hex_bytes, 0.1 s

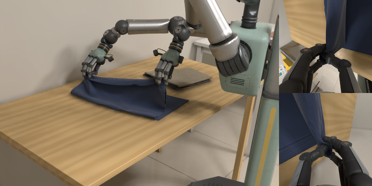R -223 626 1665, -43 70 -56, -42 -71 -56, 0, tips 0 0 140, 23 1 143, 0 18 149, -23 -2 141. L 130 563 1465, -33 84 -43, 51 54 67, 0, tips 0 -2 139, 23 2 142, 0 -18 148, -23 5 140. Base. Camera 721, 2 39 92, 100 -6 0

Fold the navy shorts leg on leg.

8067EB7FD800800800FFF80080080080080080080080080080080080080484B80D800800800FFF800800800800800800800800800800800800801800803
